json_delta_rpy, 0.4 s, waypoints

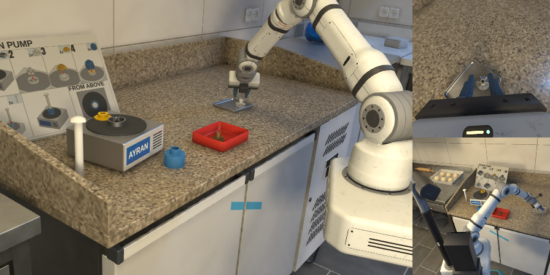R 519 -610 51, 17 -65 -74, -97 -26 0, 32. Camera 226 1089 535, 22 -90 -36, -96 -27 7

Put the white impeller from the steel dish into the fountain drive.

{"arm": {"position": {"x": -1.4, "y": -1.1, "z": -15.4}, "rotation": {"roll": 0.0, "pitch": 0.1, "yaw": 0.0}}}
